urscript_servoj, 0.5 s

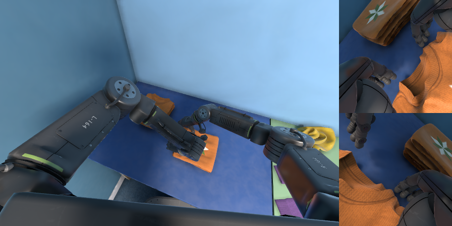R joints 52 25 -85 68 87 -44 -42, 495 -54 799, -10 -9 -99, 23 97 -11, 76, tips 13 -5 104, 18 83 105, 4 83 105, -11 84 102, -23 83 88. L joints 77 -4 -129 94 58 -81 167, 378 -23 832, -4 -16 -99, -62 -77 15, 78, tips 13 6 105, 18 -85 106, 3 -85 105, -10 -85 102, -23 -84 88. Torso joints 824. Base. Head 5 54. Camera 127 5 1484, 58 5 -81, 8 -100 0
servoj([0.9153, 0.4298, -1.4854, 1.1823, 1.5167, -0.7763, -0.7359]) # right
rq_move(16) # right
set_thumb([0.013, -0.005, 0.104]) # right
set_index([0.018, 0.083, 0.105]) # right
set_middle([0.004, 0.083, 0.105]) # right
set_ring([-0.011, 0.084, 0.102]) # right
set_little([-0.023, 0.083, 0.088]) # right
servoj([1.3487, -0.0763, -2.2563, 1.6469, 1.0209, -1.4087, 2.9210]) # left
rq_move(8) # left
set_thumb([0.013, 0.006, 0.105]) # left
set_index([0.018, -0.085, 0.106]) # left
set_middle([0.003, -0.085, 0.105]) # left
set_ring([-0.010, -0.085, 0.102]) # left
set_little([-0.023, -0.084, 0.088]) # left
set_torso([0.824])
set_base([0.000, 0.000, 0.0000])
set_head([0.0799, 0.9486])

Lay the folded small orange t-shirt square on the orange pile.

servoj([0.9237, 0.4147, -1.4981, 1.1676, 1.5029, -0.7898, -0.7161]) # right
set_little([-0.023, 0.084, 0.088]) # right
servoj([1.2498, -0.0560, -2.2430, 1.5560, 0.9392, -1.4031, 2.8719]) # left
set_thumb([0.013, 0.006, 0.104]) # left
set_middle([0.004, -0.084, 0.105]) # left
set_little([-0.023, -0.085, 0.088]) # left
set_base([0.000, 0.000, 0.0002])
